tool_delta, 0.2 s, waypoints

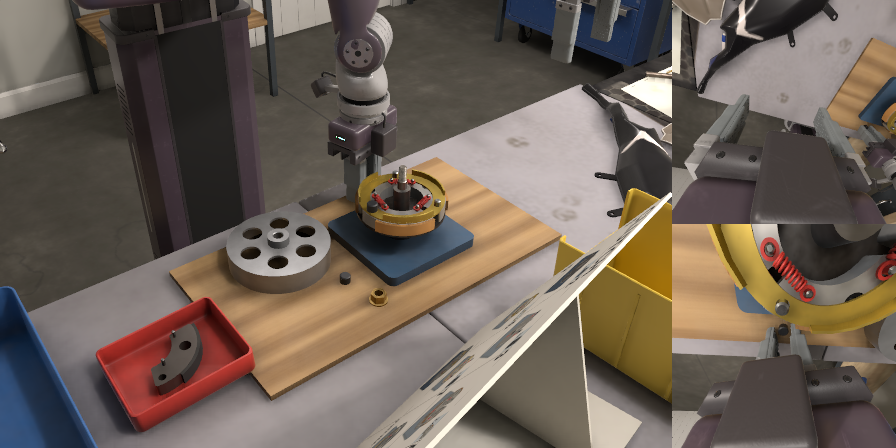R 29 573 841, 0 100 0, -64 0 -77, 21. L 346 404 961, 1 100 0, -73 1 -68, 94. Base. Camera 596, -1 60 80, 100 2 0

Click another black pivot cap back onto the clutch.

R500500500501500500479 B500500500
